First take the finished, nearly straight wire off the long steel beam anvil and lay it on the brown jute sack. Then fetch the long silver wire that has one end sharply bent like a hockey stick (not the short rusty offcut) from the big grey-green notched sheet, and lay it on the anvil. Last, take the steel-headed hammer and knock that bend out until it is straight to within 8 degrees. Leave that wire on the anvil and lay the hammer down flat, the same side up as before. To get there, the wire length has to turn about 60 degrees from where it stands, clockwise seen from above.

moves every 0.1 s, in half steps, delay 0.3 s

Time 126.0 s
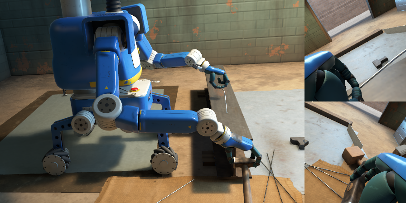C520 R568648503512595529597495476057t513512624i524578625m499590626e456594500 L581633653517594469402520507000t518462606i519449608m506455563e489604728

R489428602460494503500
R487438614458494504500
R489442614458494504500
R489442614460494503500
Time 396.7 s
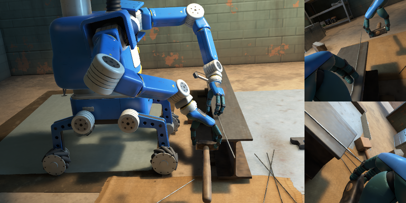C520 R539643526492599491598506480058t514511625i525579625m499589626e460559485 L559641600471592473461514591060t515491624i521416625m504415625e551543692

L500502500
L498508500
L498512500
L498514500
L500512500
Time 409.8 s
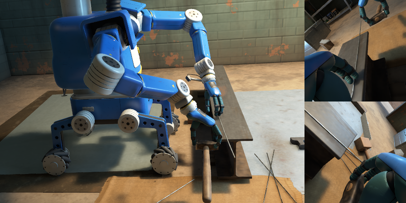C520 R539643526492599491598506480058t514511625i525579625m499589626e460559485 L560642600494599487460509591059t515491624i521416625m504416625e549550697

Lm500498501
L494508503
L493508503m500497502
L491508504
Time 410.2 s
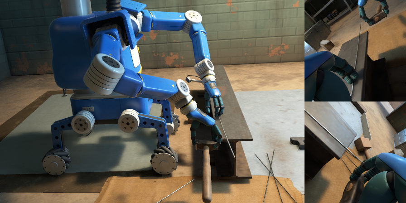C520 R539643526492599491598506480058t514511625i525579625m499589626e460559485 L560643599495599486461511591059t515491624i521416625m504417624e549551697

L490508502
L488508502
L488508502
L488508502
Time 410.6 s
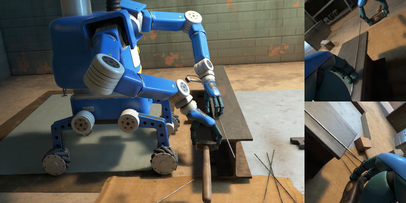C520 R539643526492599491598506480058t514511625i525579625m499589626e460559485 L559642600495599486460511591060t515491624i521416625m504416625e548552698

L490508502
L490508502m501498501
hold
hold
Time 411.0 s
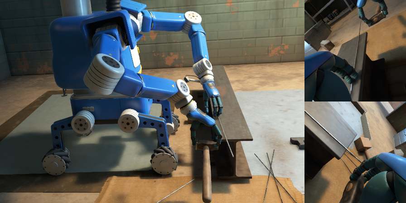C520 R539643526492599491598506480058t514511625i525579625m499589626e460559485 L558642600495599486460511591060t515491624i521416625m504415625e548552699

hold
hold
L498506500502500502500m500499501
hold
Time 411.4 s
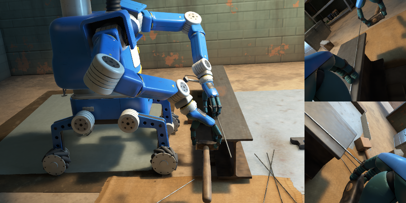C520 R539643526492599491598506480058t514511625i525579625m499589626e460559485 L557642600495599486460511591059t515491624i521416625m505416625e548553699

L498498500
L498492500m499500500
L500488500500502500500
L504486501498504502500m500501499
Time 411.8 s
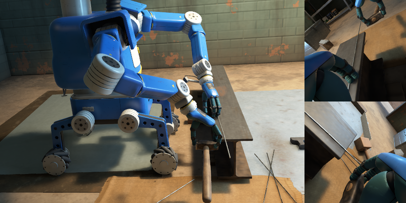C520 R539643526492599491598506480058t514511625i525579625m499589626e460559485 L557643600494599487460510591060t515491624i521416625m505415626e548552698

L510492510497508507500
L522498528496512509500
L528502540494514511500
L524506542494516513500
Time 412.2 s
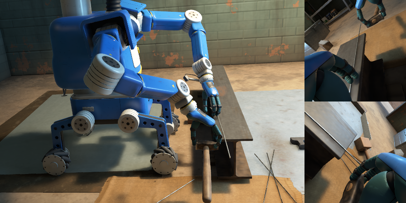C520 R539643526492599491598506480058t514511625i525579625m499589626e460559485 L557641600493599487461509592060t515491624i521416625m504415626e549550698

L518508533494514513500
L508510519497510507500
L501510508498506502500
L496508501
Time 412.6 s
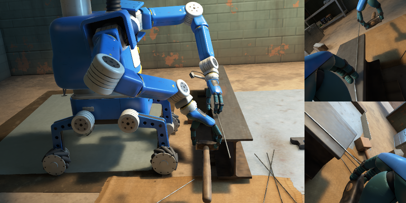C520 R539643526492599491598506480058t514511625i525579625m499589626e460559485 L561641606485598484469510595060t515491624i521416625m504416625e550539694

hold
hold
hold
L498504500500498500500
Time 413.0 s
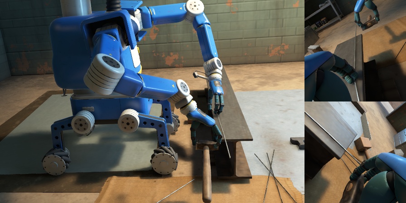C520 R539643526492599491598506480058t514511625i525579625m499589626e460559485 L562643608481597484474511596060t515491624i521416625m504416625e551536690

L496510501500494500500
L494516501500492500500m499500500
L494520501
L496526503m499499501
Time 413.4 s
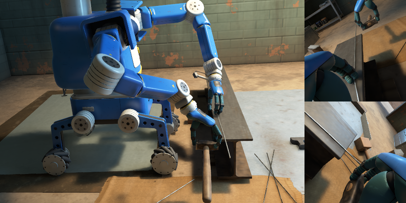C520 R539643526492599491598506480058t514511625i525579625m499589626e460559485 L562643608481597484473511596059t515491624i521416625m505416625e551537690

L497530505
L497534505m499498503
L495538507m498497504
L495540507m498496505
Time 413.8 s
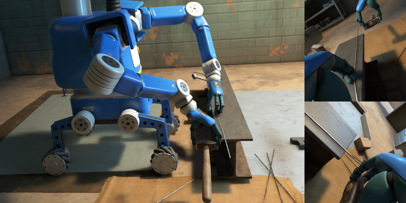C520 R539643526493599491598505480058t514511625i525579625m499589626e460559485 L562643607482597481471513595059t515491624i521416625m505417623e550540693

L494544509m498494505
L494544509m497494506
L494546509m497492506
L494546509511498506500m497491507
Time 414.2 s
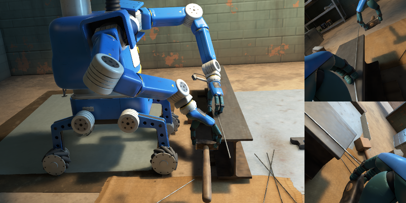C520 R539643526493599491598505480058t514511625i525579625m499589626e460559485 L562644607484596479471515594058t515491624i521416625m505419622e550543695

L494548511m496490507
Lm496489507
Lm496487508
Lm495487507
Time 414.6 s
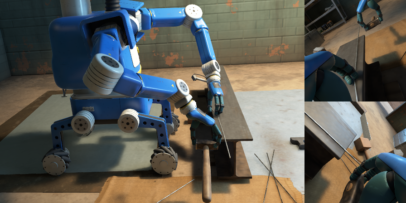C520 R539643526493599491598505480058t514511625i525579625m499589626e460559485 L562644607484596479471516594057t515491624i521416625m505420622e550544696

Lm495487507
L494550509
hold
Lm494486506
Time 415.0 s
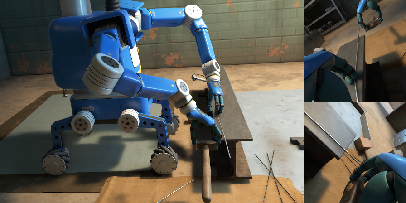C520 R539642526493599491598505480058t514511625i525579625m499589626e460559485 L562644607485596478471517594057t515491624i521416625m505420623e550544696

R509500496498496500500
R533502490498488500500
R557502481498478500500 Lm494485506
R577500479498470502500
R588500479498466502500
R595498484498464500500 Lm494484506
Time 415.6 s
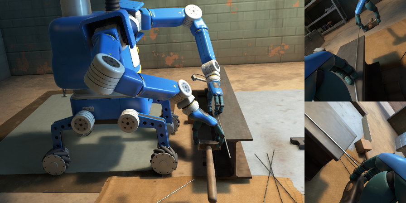C520 R542643525493599490599505485058t514511625i525579625m499589626e461559486 L562644607485596478471517594057t515491624i521416625m505420623e550544696

R600500489500462500500
R605500496500460498500 Lt497500500
R602500503498460498500 Lt493501500m495483506
R597500508498462498500 Lt490502500
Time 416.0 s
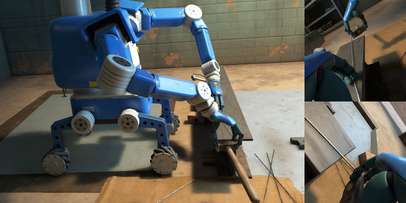C520 R559643522495599489599506508058t514511625i525579625m499589626e469561487 L562644607485596478471517594057t519490624i521416625m504420623e549544696

R590498514498466500500
R581498517498468498500 Lt486504500
R564500516498474498500 Lt484506500m498483506
R539500513 Lt480508500m499483506
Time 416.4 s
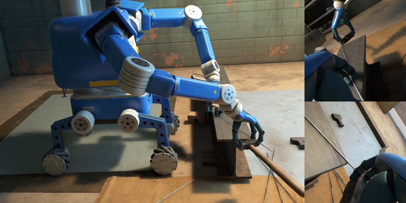C520 R578643522498599488594506533058t514511625i525579625m499589626e483564490 L562644606485596478470517594055t527487624i521416625m501419623e549545697

Lt477509500m501483506
Lt474511499m502483505
Lt472512498m503483505
R503502504500498500500 Lt470513497m503483505
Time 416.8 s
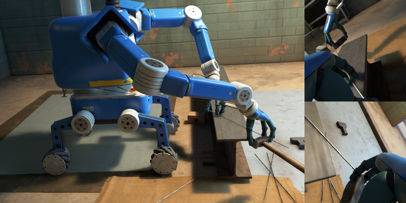C520 R589643524499599488589506546058t515511625i525579625m499589626e494566496 L562643606486597478468516593053t530485624i521416625m499418623e549545698

R531502514500486500500 Lt467513497m504483505
R571504529498470500500 Lt466514496m504483505
R601502548498458498500 Lt465515496m505483505
R603502558500456498500 Lt464517496m506483505
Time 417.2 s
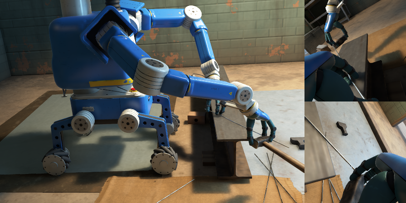C520 R589643524499599488588506546058t515511625i525579625m499589626e494567496 L562643607486597479467516593053t529485624i521416625m500418623e549546698

R574500547500468498500 Lt463518495m507483505
Lt464516496m508487505
R483502497498506500500e484496483 Lt479508500i500502500m505495503
R447502476500522500500e447486445 Lt484500501i500505500m504499502
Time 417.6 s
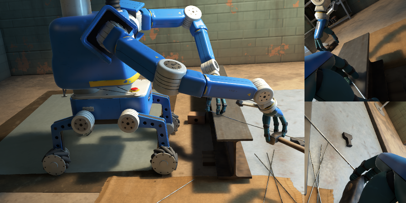C520 R607643532502599489574506567058t515511625i525579625m499589626e509572508 L563643607485597479465515592053t531486624i521416625m500418623e549546699

R424504465500530500500e425478429 Lt485493500i500509500m503502502
R423502468500530498500e425476435 Lt484493500
R443502478500522498500e447482457 Lt483497500i500501500m503501503
R470502489 Lt484504501i500498500
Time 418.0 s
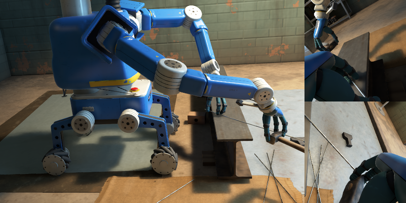C520 R603643530502599488578506562058t515511625i525579625m499589626e510571508 L563644607485597479465514593050t533484624i521419625m501417622e549545698

L481550510t486507501i500497500m503500504
Lt486508501i500497500m503499504
Lt486509501i500496500
R491502498498504500500 Lt486510501
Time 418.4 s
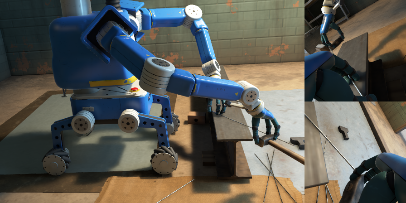C520 R594643526501599488585505552057t515511625i525579625m499589626e499567499 L563644607485597479467515593043t529478624i521422625m501418621e549544697

R468500490498514500500 L481550510i500498500
R442500483498524500500 Li500498500
R423498478498530500500 Lt487509501
R413500482498534500500 Lm502498505
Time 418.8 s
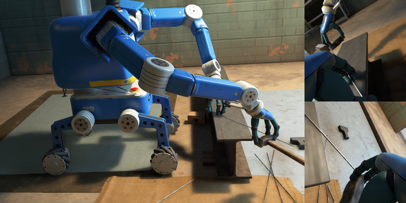C520 R593643526501599488586505551057t514511625i525579625m499589626e499567498 L563644607485597480468515593046t529480624i521418625m502418621e550544696

R406500485500536500500 Lt493505500
R401502492500538500500 L481550506
R396502497500540500500
R395502506498542500500
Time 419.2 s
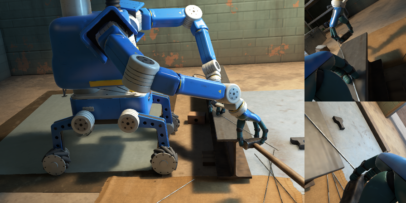C520 R578643522498599488594506532057t514511625i525579625m499589626e487563492 L564644607486597479469516594056t519488625i521417625m503417620e549545697

R394502512498542500500 L481550508
R402500519498538500500
R407502524500536502500
R415502526498534502500e467496496
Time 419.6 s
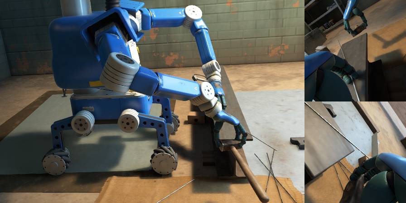C520 R557643522495599489600505506057t514511625i525579625m499589626e472559487 L564644607486597479469516594057t519490625i521417625m503418620e549545697

R426502526498532502500e473502497
R441502523498526500500e479506498
R468502514e490506500
hold
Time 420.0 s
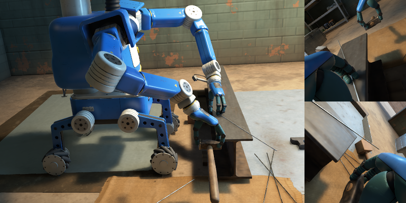C520 R540642526493599491598505482057t514511625i525579625m499589626e462558485 L564644607486597478469516594057t519490625i521417625m503418620e549545697

hold
hold
L481538506512502510500
L481526506514502512500
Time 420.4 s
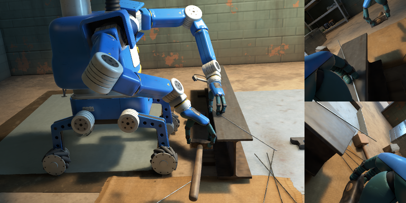C520 R534642528493599491596505473057t514511625i525579625m499589626e459558485 L564644607486597478469516594057t519490625i521417625m503418620e549545697

L482516503
L482510503514504510500
L484508501512504508500
L488508500512502508500
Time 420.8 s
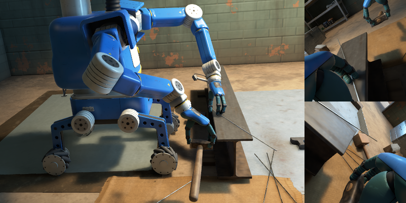C520 R534643528492599491596505473057t514511625i525579625m499589626e460558485 L563644607485597481469514594058t518490625i521416625m503416621e550544696

L490510500509502506500
hold
hold
L493512503
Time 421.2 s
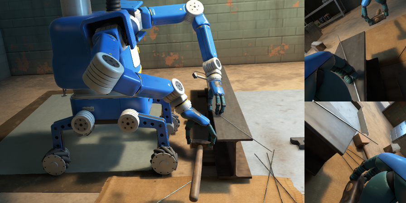C520 R534643528492599491596506473057t514511625i525579625m499589626e460558485 L562643608482597485469508595059t515490625i521416625m503415624e551538691

L492506501507502505500
L494502501509502504500
R498498500 L498502500509504504500
L507506505505506503500
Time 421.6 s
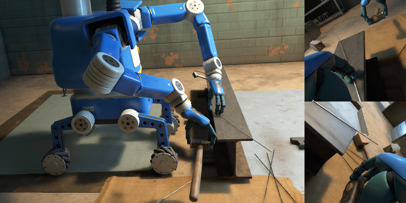C520 R534643528492599491596505473057t514511625i525579625m499589626e460558485 L562643608481597487469507595059t515490625i521416625m503415624e551536689

L518508507502512502500t500501500i500499500
L530508509500518500500
L542506508502524500500
L549506509502526500500
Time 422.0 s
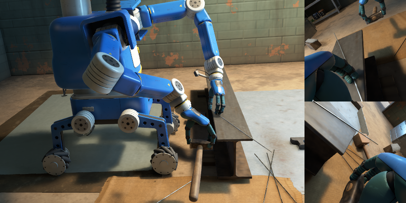C520 R534643528492599491596506473057t514511625i525579625m499589626e459558485 L563642608479597491472503596059t515490625i521416625m504416625e552531683

L548506505502528500500t497501499
L546506506500526502500
L537506503502520502500m499499501
L527504501502514500500t499500500
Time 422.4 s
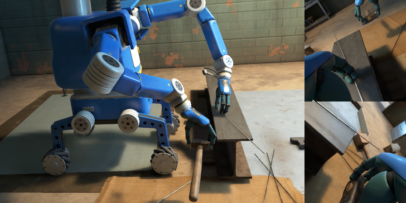C520 R534643528492599491596506473057t514511625i525579625m499589626e459558485 L571642609478597494487503599059t516490625i521416625m504416625e552529673

L514504501502508500500m499498501
Lt500499500
L500506502
hold
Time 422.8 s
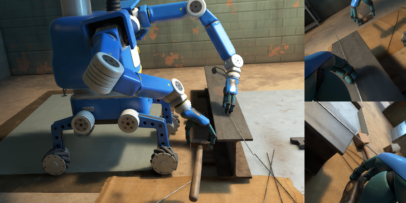C520 R534643528492599491596506473057t514511625i525579625m499589626e459558485 L577642609477597497499503600060t514491624i521416625m504416625e552532666

hold
L496498503501500496500
L496490503500496492500e500486512
L492488501500490490500e500480531
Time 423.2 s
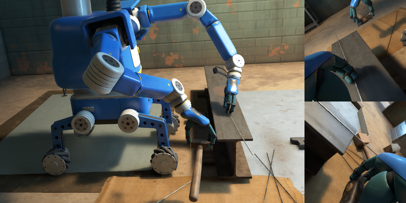C520 R534643528492599491596506473057t514511625i525579625m499589626e459558485 L578642609476597497500503600060t515490624i521416625m504416625e552533665

L487490498500484488500m500500499e502486540
L481496497501480486500m501501499e501492551
L479502498501480484500e501500549
L484504499501484486500
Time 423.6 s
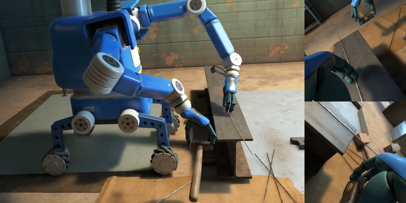C520 R534643528492599491596506473057t514511625i525579625m499589626e459558485 L577640610482598497496503600060t515490624i521416625m504415626e552530668

L490506500502488489500
L494504501501492494500
hold
hold
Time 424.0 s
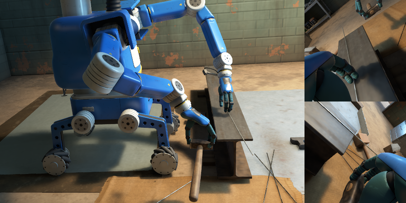C520 R534643528492599491596506473057t514511625i525579625m499589626e459558485 L574641609492600496484502599060t515490624i521416625m504415625e552528678

hold
L498504500
L498510500
L496512501
L498512500
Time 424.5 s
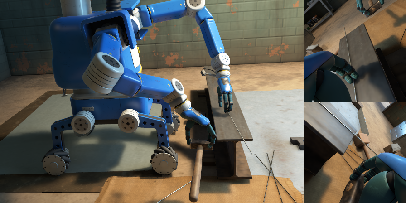C520 R534643528492599491596506473057t514511625i525579625m499589626e459558485 L574641609494600496482502598060t515490624i521416625m504415625e552529680

L497512505
L498510511m499499501
L498506523m499499502
L499506539
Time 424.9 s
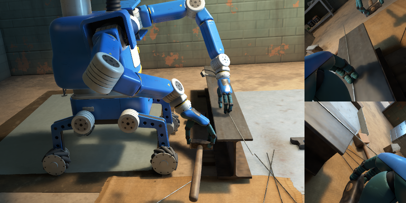C520 R534643528492599491596505473057t514511625i525579625m499589626e459558485 L574642609494600496482503598059t515490624i521416625m505416624e552530681

L500508553
L502508567m500503501
L502508577m500504500
L501508583m500505500
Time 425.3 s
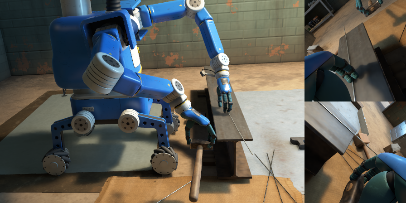C520 R534643528492599491596506473057t514511625i525579625m499589626e459558485 L574642613494600495482504598061t515490624i521416625m504412625e551531684

L502508585m500505500
L501506583
L503506579
L502504575
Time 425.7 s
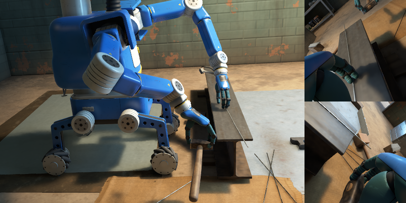C520 R534643528492599491596506473057t514511625i525579625m499589626e459558485 L575642627494600495482504598059t515490624i521416625m504416625e550529693

L502504565
L501508557
L500508545
L498506535m500501500
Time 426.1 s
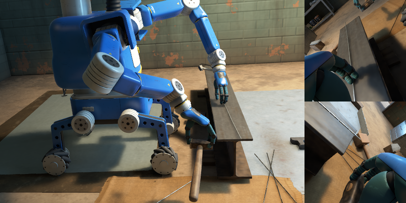C520 R534643528492599491596506473057t514511625i525579625m499589626e459558485 L575642641494600495482504598059t515490624i521416625m504416625e546528703

L498506523
L498506513
hold
hold
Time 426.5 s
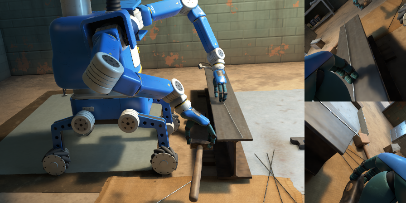C520 R534643528492599491596506473057t514511625i525579625m499589626e459558485 L576642648494600495482504598060t515490624i521416625m504415625e544527707

hold
hold
hold
hold
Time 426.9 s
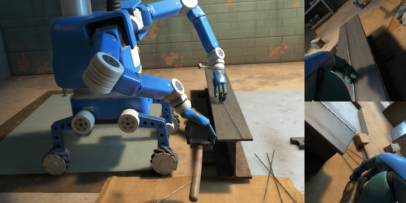C520 R534643528492599491596506473057t514511625i525579625m499589626e459558485 L576642649494600496482503598060t515490624i521416625m504416625e544527708

Lm500502501
hold
Lm500501501
hold
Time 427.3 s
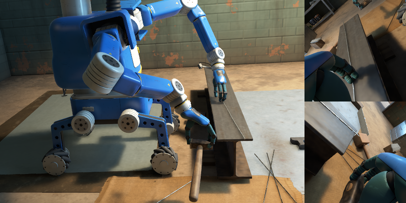C520 R534643528492599491596506473057t514511625i525579625m499589626e459558485 L576642649494600496482503598060t515490624i521416625m504416625e544527708

hold
hold
L498506509
L497506517
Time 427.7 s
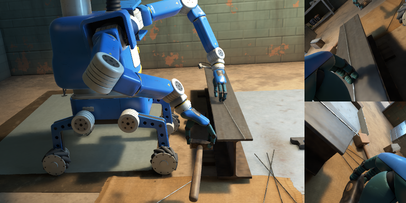C520 R534643528492599491596506473057t514511625i525579625m499589626e459558485 L576642649494600496482503598059t515490624i521416625m504416625e544527708

L499506527
L500508533
L500508535m500502500e493506516
L498508535e492510520
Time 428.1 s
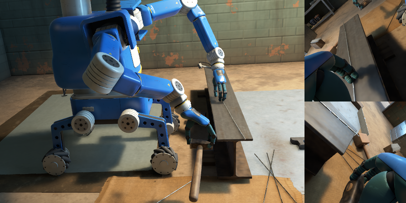C520 R534643528492599491596506473057t514511625i525579625m499589626e459558485 L576642651494600495482503598060t515490624i521416625m504415626e544527708

L499506529m500503500
L498506521
L498506513
Lm500503500
